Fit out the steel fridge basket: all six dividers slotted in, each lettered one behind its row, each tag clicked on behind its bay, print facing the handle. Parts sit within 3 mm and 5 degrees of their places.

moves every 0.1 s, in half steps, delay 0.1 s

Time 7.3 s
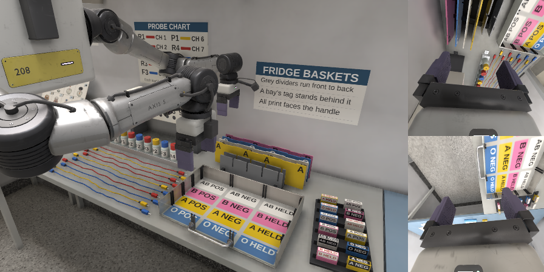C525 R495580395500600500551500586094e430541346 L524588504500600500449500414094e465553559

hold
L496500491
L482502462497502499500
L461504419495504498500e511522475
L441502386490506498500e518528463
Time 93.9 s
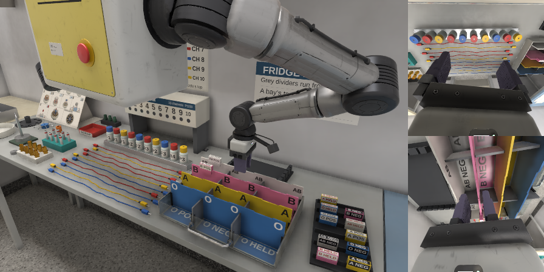C525 R535616437500600500450500413027e588534386 L437578538508600501575494434094e360551508

R592516442e520458420
R593516444500496500500
R592516442
R592516442500496500500
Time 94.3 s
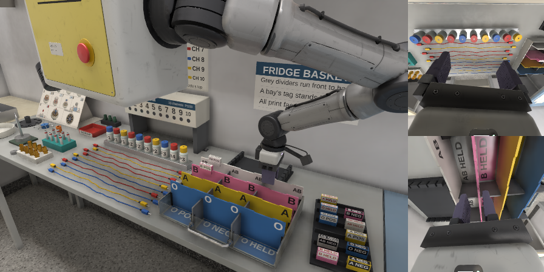C525 R557620424500600500453500412027e591526369 L437578538508600501575494434094e360551508

R592516442
R593518444499496498500
R593516444
R592516442500496500500e497476460
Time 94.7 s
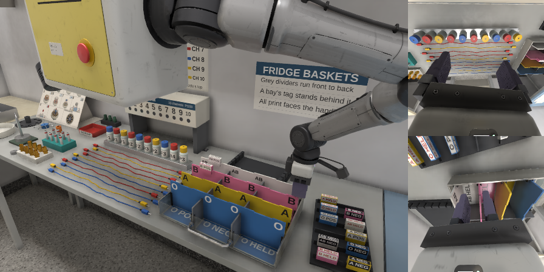C525 R577623412500600500455500411027e591521356 L437578538508600501575494434094e360551508

R592516442
R593516444500498500500
R590516443500496500500
R587518445
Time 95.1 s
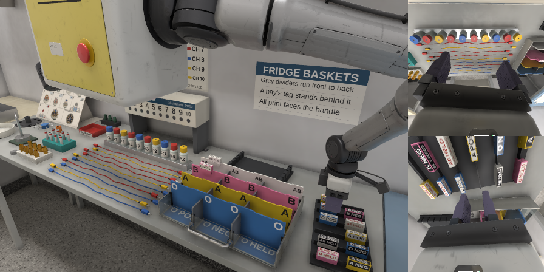C525 R594626401499600500457500410027e590517349 L437578538508600501575494434094e360551508

R568532457499496498500
R547546472
R521548488
R507538497
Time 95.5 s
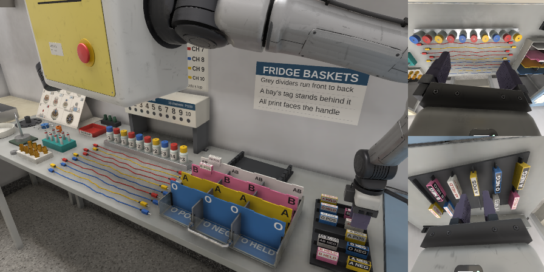C525 R605635395500600500459500409027e590521351 L437578538508600501575495434094e360551508

R500520500
hold
hold
R500518500e503508516
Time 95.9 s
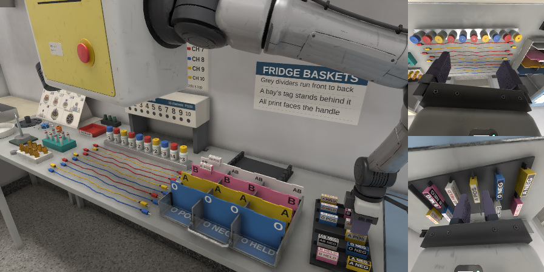C525 R605637394500600500459500409027e589523353 L437578538508600501575495434094e360551508

R500536500
R501544502
R500544500500500500473
R501532502
